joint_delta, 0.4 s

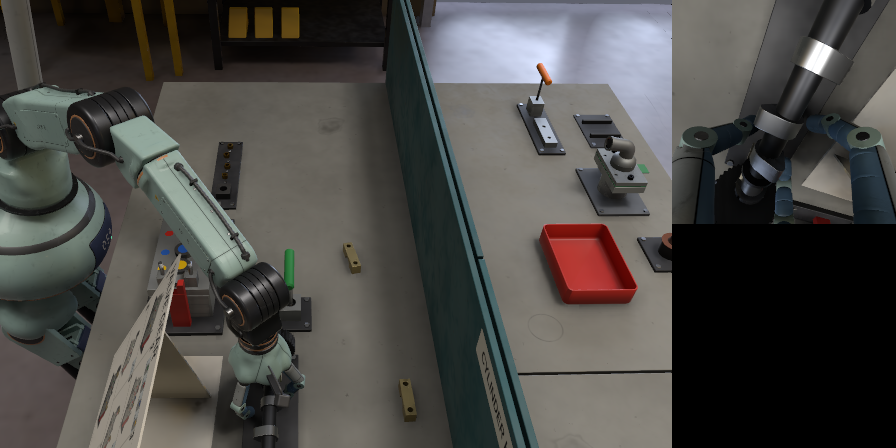R joints 47 55 55 7 66 137, 440 -481 40, 0 3 -100, -99 12 0, 56, tips 0 -36 147, 31 18 147, -31 18 146. Torso joints 285. Base. Camera 499 -1082 977, 6 73 -68, 100 -6 3

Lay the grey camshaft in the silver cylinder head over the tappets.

R501500501500500499485t500509500i492495500m506497500
